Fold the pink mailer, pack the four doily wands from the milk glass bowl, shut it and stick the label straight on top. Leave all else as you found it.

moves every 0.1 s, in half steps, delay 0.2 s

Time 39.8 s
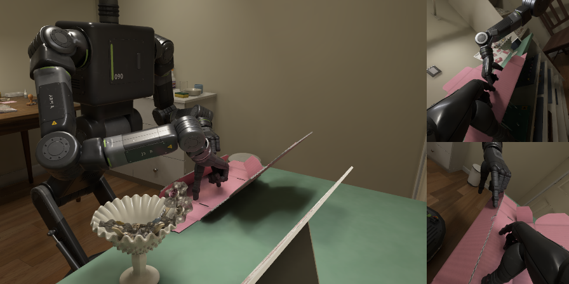C517 R495604471502600500559499581069t515489622i516601625m506544575r490540566l479539560e409567432 L491599511513587453492548587072t515512623i515392623m506457575r490460566l479461560e444580620

Ri502490503 L493524535474496504500e466476530
L497524534476498503500i500502501e434498495
L500518539480500502500i500503501e428506485
Ri501491502 L513512553494502501500i500503501e468488510
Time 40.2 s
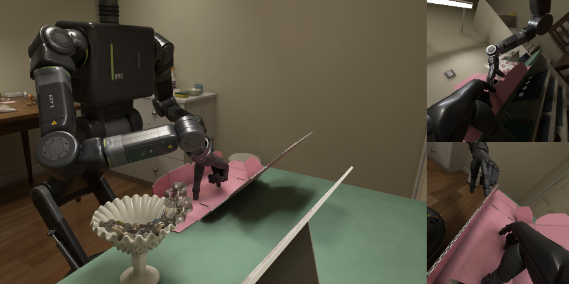C517 R495604471502600500559499581068t515489623i516601625m506544575r490540566l479539560e409567432 L486602517511575434489567574071t515512623i515396623m506457575r490460566l479461560e441572632

L527510568513506502500i500498500e521466543
L539506577527512502500i500496500e570442570
Rt503503501 L546502573536514502500
L550494556536514502500
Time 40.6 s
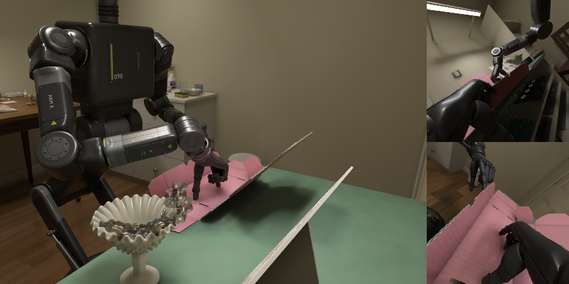C517 R495604471502600500559499581068t515490623i516601625m506544575r490540566l479539560e409567432 L487604525510570429488572569069t515512623i515399625m506457575r490460566l479461560e434570633

Rt503503501 L553486534533512501500
L555476502532510502500
L554468477532510502500
L547464458531510500500i500498499
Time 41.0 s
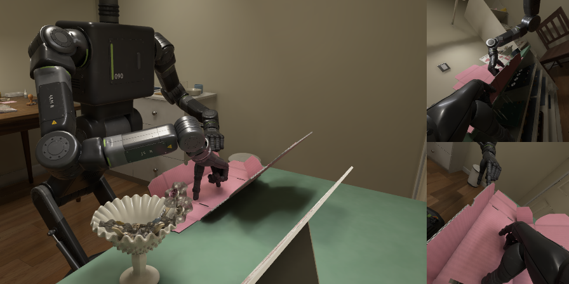C517 R495604471502600500559499581068t515489623i515600625m506544575r490540566l479539560e409567432 L496605539503585447495553585070t515512623i515396624m506457575r490460566l479461560e453557645

L536464448531510500500i500497499
L524468439528510500500i499495498
L512474434525510499500i499494498
L498482434516510500500i499494498
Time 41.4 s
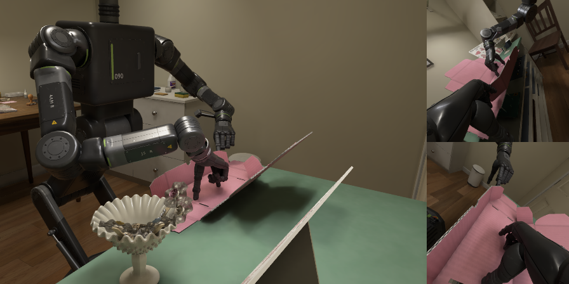C517 R495604471502600500559499581068t515489623i515600625m506544575r490540566l479539560e409567432 L505599534499594466502534594069t515512623i516399625m506457575r490460566l479461560e477549642

L481488434512510500500
L463498443505510501500
L463502457504508500500i500496499
L485502486500502500500
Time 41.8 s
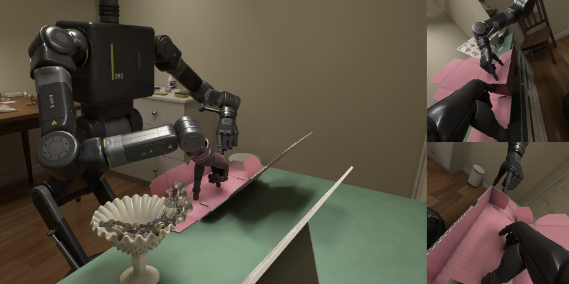C517 R495604471502600500559499581068t515489623i516600625m506544575r490540566l479539560e409567432 L506596524498597477507523597071t515512623i515395624m506457575r490460566l479461560e486557629

L513498513497496499500
L531500547497490499500i501499500
L536506567497486499500i501501501
L534510580496484500500i501502501
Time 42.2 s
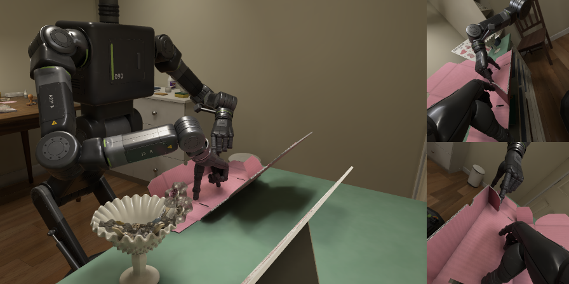C517 R495604471502600500559499581068t515489623i516600625m506544575r490540566l479539560e409567432 L502596519498598479510521597073t515512623i514391622m506457575r490460566l479461560e486560626

L529512576496484500500i500503501e472442566
L517506548e482464539
L508502516e492488514
Le501498502
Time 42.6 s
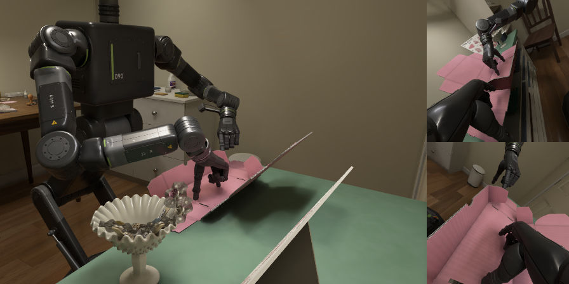C517 R495604471502600500559499581068t515489623i516600625m506544575r490540566l479539560e409567432 L508598533500597476501524597072t515512623i515393623m506457575r490460566l479461560e482549639

Ri501491502
hold
hold
L501500497500498500500
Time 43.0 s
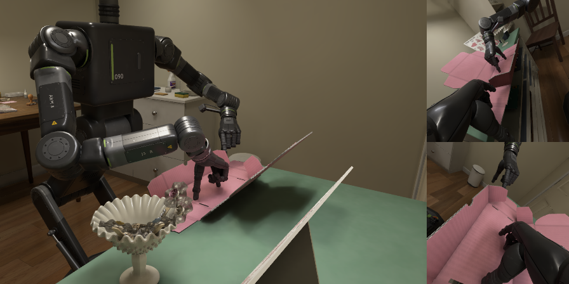C517 R495604471502600500559499581068t515489623i515600625m506544575r490540566l479539560e409568432 L509598535500597476499524597072t515512623i515394623m506457575r490460566l479461560e481548641

L502502496
hold
hold
hold
hold
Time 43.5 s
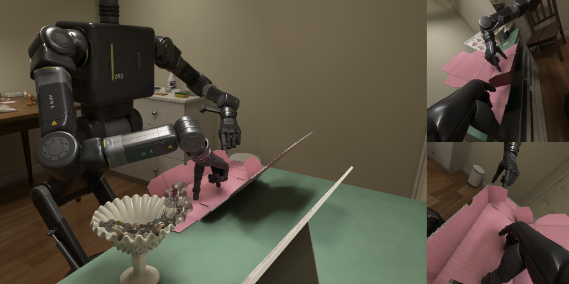C517 R495604471502600500558499581068t515489623i515600625m506544575r490540566l479539560e409568432 L509598535500597476498524597072t515512623i515394623m506457575r490460566l479461560e481548640

Rt502503500
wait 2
Rt503504501
Rt502504501 Li501500500m500500505r500500501
Li503500501m499495523r500501515l501502505
Li505500501m498472544r498490540l500498528
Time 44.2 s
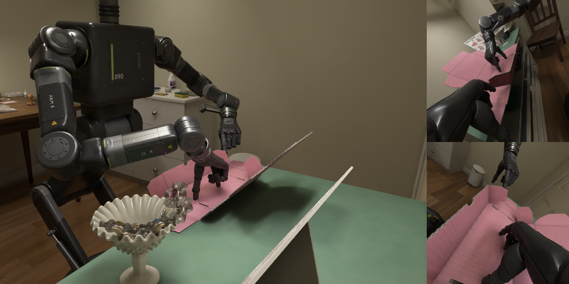C517 R495604471502600500559499581068t515489622i515600625m506544575r490540566l479539560e409568432 L509598535500597476498524597072t515512623i515394623m506457575r490460566l479461560e481548640

Li505501501m498449544r496456553l496474546
Lm499443526r496435539l491440538
Ri501491502 Li501500500r499445515l491440516
Lm500483499r502476501l496463497
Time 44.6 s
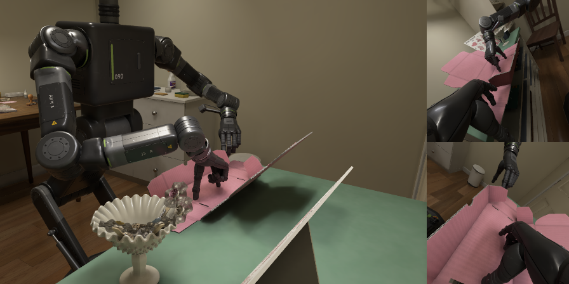C517 R495604471502600500559499581068t515489623i515600625m506544575r490540566l479539560e409568432 L509598535500597476498524597089t515512623i520394624m504421624r487437617l477450599e481548640

Lm500495499r501490498l501485494
Ll501493496
Lr500496499l501496498
hold
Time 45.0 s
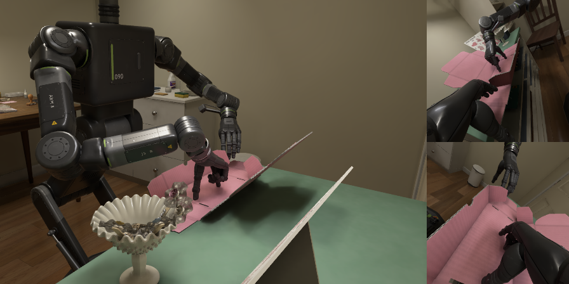C517 R495604471502600500559499581068t515489623i515600625m506544575r490540566l479539560e409568432 L509598535500597476498524597096t515512623i521396625m504394625r487395622l472398604e481548640

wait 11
Rt503503501
hold
hold
hold
Rt503503500
hold
hold
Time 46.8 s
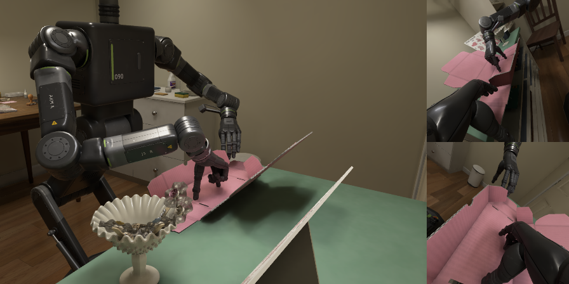C517 R495604471502600500558499581068t515489623i515600625m506544575r490540566l479539560e409568432 L509598535500597476498524597096t515512623i521396625m504394625r488393622l472396602e481548640

Rt505502501
Rt504503501
Rt503503501i501492502
Rt503503500
hold
Ri502493501
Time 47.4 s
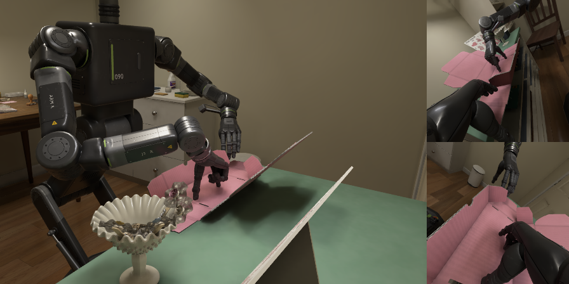C517 R495604471502600500558499581068t516489623i515599626m506544575r490540566l479539560e409568432 L509598535500597476498524597096t515512623i521396625m504394625r488393622l472396602e481548640

hold
hold
Ri501493502
Ri501492502
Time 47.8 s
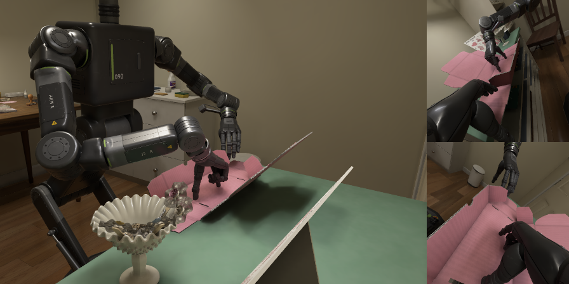C517 R495604471502600500559499581068t516489622i516600625m506544575r490540566l479539560e409568432 L509598535500597476498524597096t515512623i521396625m504394625r488393622l472396602e481548640

Ri501491502
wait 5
Le491512496
Le476532491
Le463550485
Le460556480
Le464550479
